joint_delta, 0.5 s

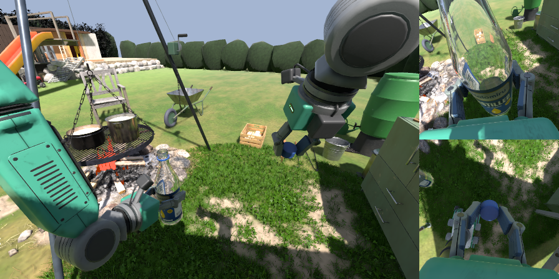R joints 162 24 44 121 -57 -54 68, 435 -164 390, 41 0 -91, 0 -100 0, 31. L joints 131 3 18 136 -13 71 -17, 498 109 214, 84 -45 -30, -48 -88 0, 64. Torso joints 305. Base. Head 0 27. Camera 136 -1 567, 89 0 -46, 0 -100 0

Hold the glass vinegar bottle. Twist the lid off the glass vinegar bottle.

R502500500502500500501490 L502500500503501501500490 B583482508
